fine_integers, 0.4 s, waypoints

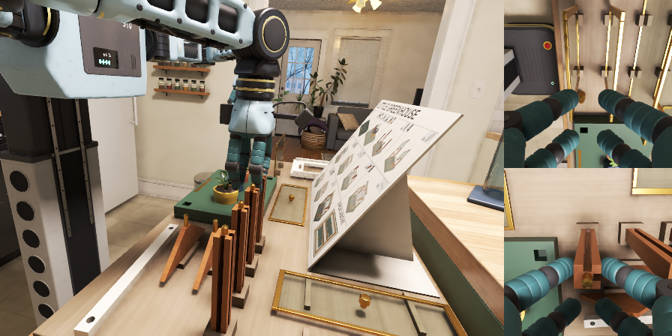R 503 -184 139, 0 0 -100, 0 -100 0, 16, tips 19 -17 131, 19 16 131, -19 13 131, -19 -14 131. L 367 278 193, 0 -18 -98, 100 0 0, 14, tips 19 15 131, 19 -15 131, -19 -15 131, -19 15 131. Base. Camera 591 -596 295, -19 93 -30, 97 22 7
50271,-18408,13873,31396,-59,64,1648,1905,-1674,13073,1857,1594,13102,-1857,1336,13064,-1857,-1355,13061,36681,27797,19288,21344,21253,-1930,1409,1857,1533,13146,1857,-1496,13121,-1857,-1496,13121,-1857,1545,13100,0,0,0

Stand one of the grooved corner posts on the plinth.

50300,-18470,15073,31398,-58,60,0,1903,832,11717,1857,-2095,10860,-1857,-2122,10952,-1857,2103,10948,36699,27797,19281,21348,21254,-1925,1456,1857,1544,13162,1857,-1521,13131,-1857,-1522,13132,-1857,1589,13128,10,9,2
